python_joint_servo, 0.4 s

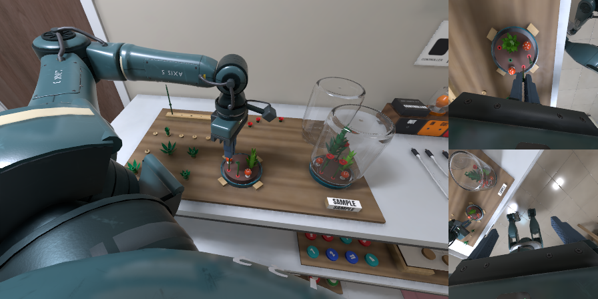R joints 154 13 -126 73 -28 100 -136, 408 -85 1274, 0 0 -100, 0 -100 0, 110. L joints 112 77 -114 126 -88 85 -22, 349 317 931, 0 0 -100, -94 -35 0, 6. Torso joints 365. Base. Head 47 44. Camera 85 60 1296, 49 52 -70, 73 -69 0
right.servo_j([2.695, 0.225, -2.194, 1.265, -0.496, 1.751, -2.367])
right.gripper.move(0.110)
left.servo_j([1.947, 1.346, -1.984, 2.201, -1.527, 1.483, -0.376])
left.gripper.move(0.006)
torso.move(0.365)
base.move(0.000, 0.000, 0.000)
head.move(0.816, 0.770)

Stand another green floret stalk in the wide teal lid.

left.servo_j([1.922, 1.345, -1.995, 2.202, -1.553, 1.457, -0.373])
left.gripper.move(0.007)
